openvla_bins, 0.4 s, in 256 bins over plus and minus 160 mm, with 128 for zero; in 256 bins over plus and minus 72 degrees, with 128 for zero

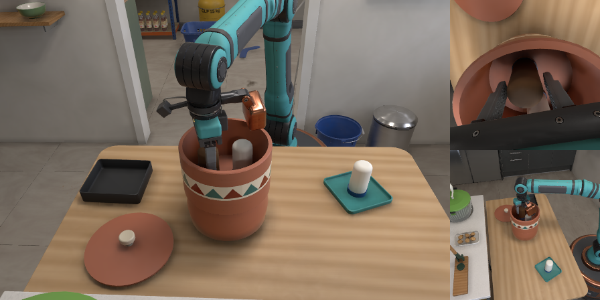R -38 17 798, 4 79 61, -22 -59 78, 57. Camera 705, -3 -79 -61

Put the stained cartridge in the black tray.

127 129 129 131 186 172 133
